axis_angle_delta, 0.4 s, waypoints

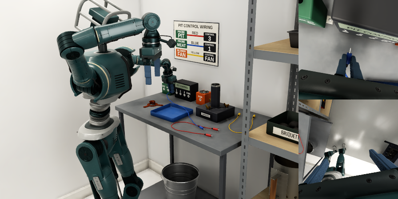R 383 -327 441, 0 0 -100, 0 -100 0, 110. L 217 659 74, 13 16 -98, 83 -56 2, 11. Base. Camera 726 -1462 752, -29 90 -32, 96 29 -5

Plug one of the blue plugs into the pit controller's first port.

right position: 0.0 0.0 -0.1
left position: 0.4 1.9 -0.5; rotation: 1.00 -0.06 -0.06 0.5; gripper: 0.0
base: 0.0 0.0 0.0
